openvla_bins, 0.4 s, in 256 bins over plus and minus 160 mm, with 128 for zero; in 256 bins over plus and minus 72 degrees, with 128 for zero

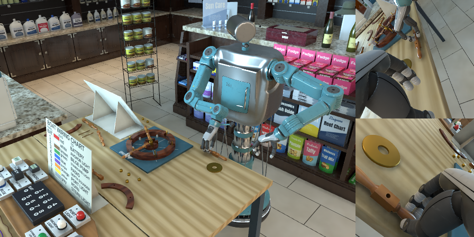R 173 173 1747, 3 88 47, -72 34 -61, 11, tips 15 32 124, 22 58 125, 4 58 125. L 419 171 1525, 2 89 46, 87 21 -44, 49, tips 16 -15 124, 22 -78 125, 4 -79 125. Base. Camera 991, -3 -88 -47

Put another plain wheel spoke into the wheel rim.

118 79 106 128 122 125 0 128 128 128 128 128 128 128 128 128 128 128 128 128 128 128 129 128 128 128 128 128 128 128 128 128 128 128 128
